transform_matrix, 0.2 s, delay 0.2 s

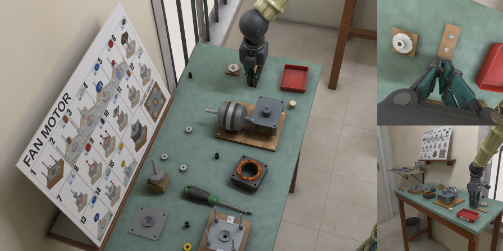R 736 -279 25, -1 0 -100, -100 0 1, 8. Camera 446 786 1278, 27 -53 -80, -93 -34 -9
matrix: 0.003 -1.000 -0.008 0.736 -1.000 -0.003 0.000 -0.279 0.000 0.008 -1.000 0.025; gripper: 0.008

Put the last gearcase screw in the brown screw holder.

gripper: 0.023
